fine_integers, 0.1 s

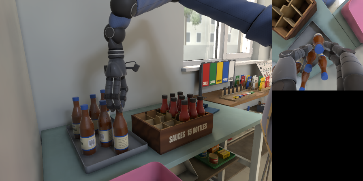R 641 123 205, 0 1 -100, -26 97 1, 34, tips 0 -29 176, 15 28 178, -15 28 178. Base. Camera 261 600 387, 52 -83 -21, -85 -52 -4
64106,12273,20538,4071,-31149,-84,3365,0,-2852,17634,1517,2759,17794,-1517,2767,17815,0,0,0

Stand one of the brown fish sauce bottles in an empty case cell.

64143,12351,19823,4067,-31181,-127,1263,0,-1716,17636,1517,1591,17799,-1517,1578,17819,5,0,-1
